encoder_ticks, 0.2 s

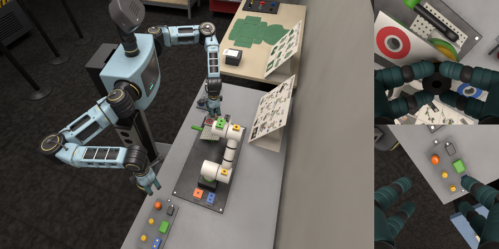R joints 98 131 -93 137 -92 95 -134, 219 -460 1075, 0 0 -100, 76 -64 0, 58, tips 18 -37 131, 19 37 131, -19 37 131, -19 -37 131. L joints 90 25 -110 103 -95 71 -165, 412 52 958, 0 0 -100, -44 90 0, 4, tips 19 10 107, 19 -10 108, -19 -10 107, -19 11 108. Torso joints 803. Base. Camera 486 -736 1896, -17 58 -80, 98 21 -6
3161,3538,985,3603,1006,3130,522,58,18,-37,131,19,37,131,-19,37,131,-19,-37,131,3068,2337,801,3224,966,2853,173,4,19,10,107,19,-10,108,-19,-10,107,-19,11,108,803,0,0,2048

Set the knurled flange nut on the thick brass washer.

3161,3536,985,3603,1006,3131,523,58,18,-38,131,19,37,131,-19,38,131,-19,-38,131,3068,2338,800,3224,967,2853,141,0,19,8,106,19,-5,104,-19,-5,104,-19,5,104,803,0,0,2048
